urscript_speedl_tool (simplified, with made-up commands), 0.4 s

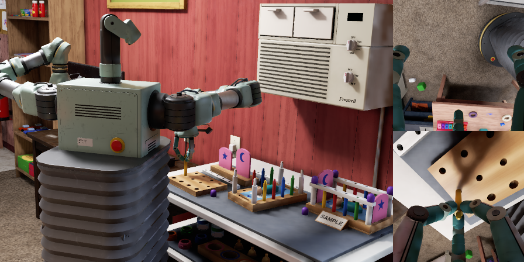R -28 561 1943, 0 100 0, -50 0 -86, 6, tips 0 -11 145, 9 6 146, -10 6 146. L -530 381 1969, 0 100 0, 97 0 -26, 142, tips 0 82 147, 71 -41 147, -71 -41 147. Base. Camera 669, 1 23 97, 100 -2 0

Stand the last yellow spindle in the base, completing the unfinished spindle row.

right: speedl(in_tool([0.157, 0.026, -0.062, 0.00, 0.00, 0.00]), a=5)
right: rq_move(255)
right: set_thumb([0.000, 0.000, 0.000])
right: set_index([0.000, 0.000, 0.000])
right: set_middle([-0.002, 0.000, 0.002])
left: speedl(in_tool([0.000, 0.000, 0.000, 0.00, 0.00, 0.00]), a=5)
left: rq_move(0)
left: set_thumb([0.000, 0.000, 0.000])
left: set_index([0.000, 0.000, 0.000])
left: set_middle([0.000, 0.000, 0.000])
set_base([0.000, 0.000, 0.000])
